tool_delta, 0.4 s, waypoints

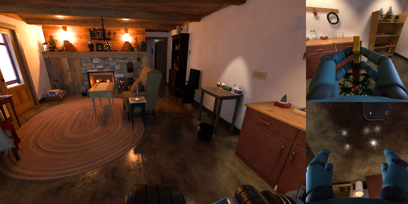R 346 372 -396, 0 100 0, -7 0 100, 112, tips 19 -66 131, 19 66 131, -19 66 131, -19 -66 131. L 478 371 217, 99 0 -11, -11 0 -99, 6, tips 18 10 130, 19 -12 130, -19 -16 131, -19 15 131. Base. Head 86 20. Camera 728, 0 34 94, 100 0 0

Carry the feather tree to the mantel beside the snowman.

R500500500 L501500500500500500494t500485493i501526485m500526487r501476489 B445510533 E500500
